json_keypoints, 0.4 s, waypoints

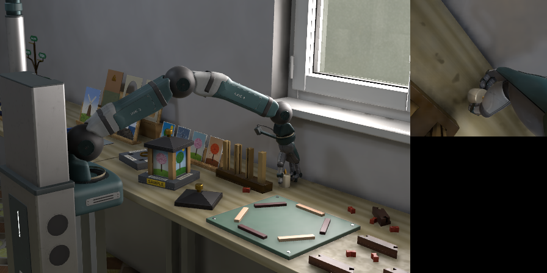R 663 -249 18, -40 -16 -90, 91 6 -42, 29, tips 13 26 124, 23 68 98, 5 71 104. Base. Camera -761 -1630 710, 60 76 -26, 79 -62 1
{"arm": {"points": [711.0, -230.0, 126.4, 640.6, -250.9, 28.4, 684.7, -247.8, 8.1], "thumb": [13.2, 26.1, 124.3], "index": [22.9, 68.3, 97.7], "middle": [4.8, 71.1, 103.9]}, "base": [0.0, 0.0, 0.000]}

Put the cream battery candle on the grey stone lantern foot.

{"arm": {"points": [709.7, -220.3, 150.2, 646.6, -242.5, 49.1, 677.1, -239.6, 35.1], "thumb": [13.5, 32.7, 123.5], "index": [22.8, 67.7, 97.6], "middle": [4.8, 70.1, 103.7]}}
